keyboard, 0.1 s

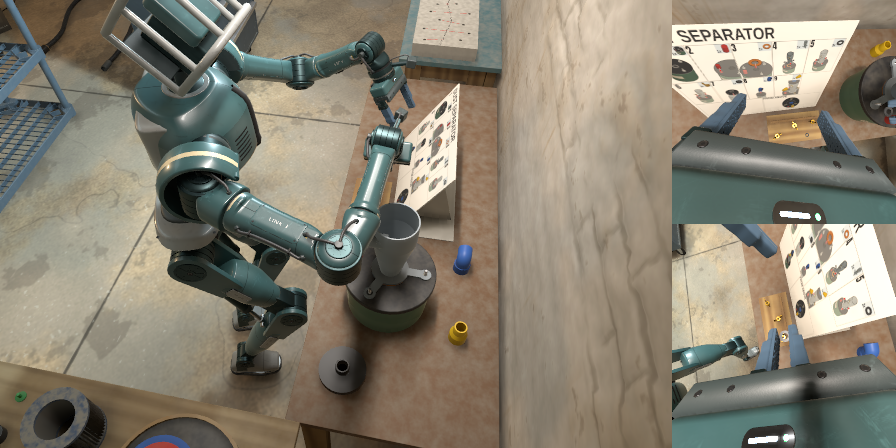R 124 885 910, 12 81 57, 98 0 -20, 14. L 174 880 1078, 46 85 -25, -48 0 -88, 100. Base. Camera 1198, -1 78 62, 100 1 0

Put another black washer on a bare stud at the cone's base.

R> x2 B 4 -15 1.6
